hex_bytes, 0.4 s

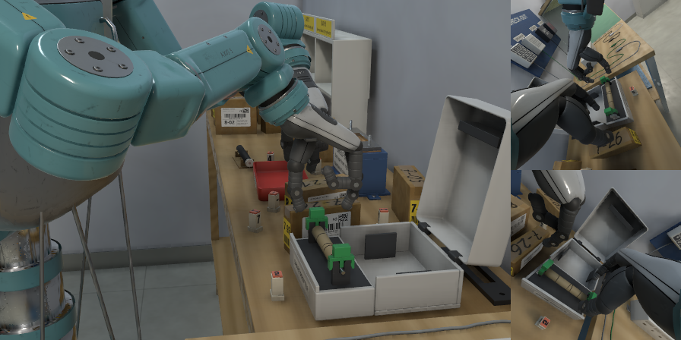R 92 274 722, 0 100 0, 100 0 9, 34, tips 15 9 124, 16 73 125, 6 44 74. L 68 256 854, 0 100 0, -47 0 88, 33, tips 15 -9 124, 16 -72 126, 6 -44 74. Base. Camera 422, 0 30 95, 100 2 0

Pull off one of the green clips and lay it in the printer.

8B38659277FA7F777ADDC80D8B77ED80E7367DA8007FF7F47E963C9278027EDBD1D748007568078017FA802800800800800800800
